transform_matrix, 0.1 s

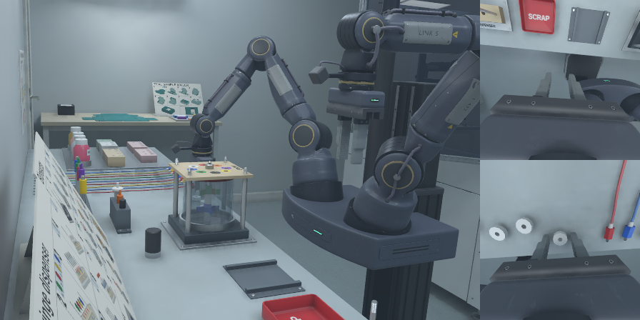R 347 -407 17, 0 0 -100, -1 -100 0, 41. L 309 340 280, 0 0 -100, 0 -100 0, 34. Base. Camera 838 1057 432, -39 -90 -19, -92 39 5
right matrix: 1.000 -0.006 -0.005 0.347 -0.006 -1.000 0.002 -0.407 -0.005 -0.002 -1.000 0.017; gripper: 0.041
left matrix: 1.000 0.001 -0.001 0.309 0.001 -1.000 0.000 0.340 -0.001 0.000 -1.000 0.280; gripper: 0.034
base: 0.000 0.000 0.000

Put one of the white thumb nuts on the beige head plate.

right matrix: 1.000 -0.006 -0.006 0.347 -0.006 -1.000 0.003 -0.407 -0.006 -0.003 -1.000 0.017; gripper: 0.005
left matrix: 1.000 0.001 0.000 0.309 0.001 -1.000 0.000 0.340 0.000 0.000 -1.000 0.280
